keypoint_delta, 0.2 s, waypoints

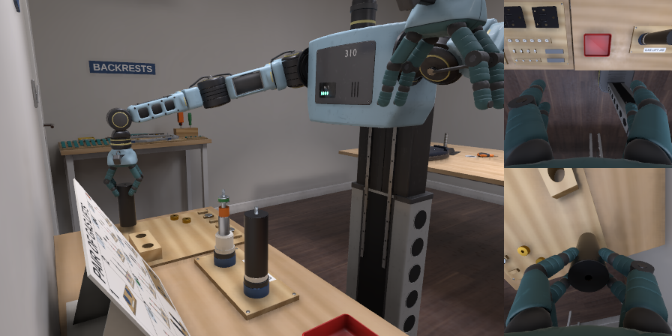R -395 286 1002, 0 100 0, -98 0 -20, 25, tips 20 -19 129, 19 22 130, -19 24 131, -19 -23 131. L 241 3 448, 0 100 0, -51 0 86, 112, tips 19 66 131, 19 -66 131, -19 -66 131, -19 66 131. Base. Camera 416, 0 21 98, 100 0 0

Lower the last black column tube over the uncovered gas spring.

R505496497485501497514501503t498522490i500464481m500462480r500537480 L501500500499500500499500500 B500500500
